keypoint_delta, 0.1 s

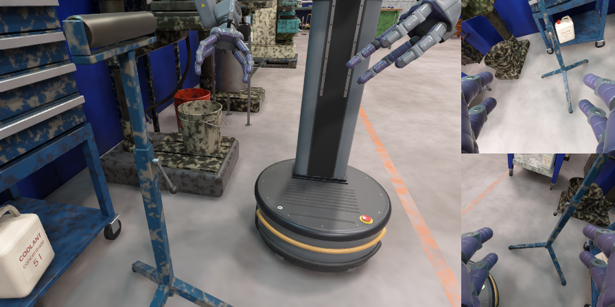R -25 176 885, -7 58 -81, -98 -20 -6, 132, tips 22 -76 176, 22 76 176, -22 76 176, -22 -76 176. L 289 104 580, -79 57 -23, 3 41 91, 133, tips 22 76 176, 22 -76 176, -22 -76 176, -22 76 176. Camera 1005, -1 47 88, 100 1 0

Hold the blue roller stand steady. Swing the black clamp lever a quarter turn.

R474512472488491496513505503t500505499i500489500m500489500r500511500 L456500492495484500495508520t500496500i500511500m500511500r500489500
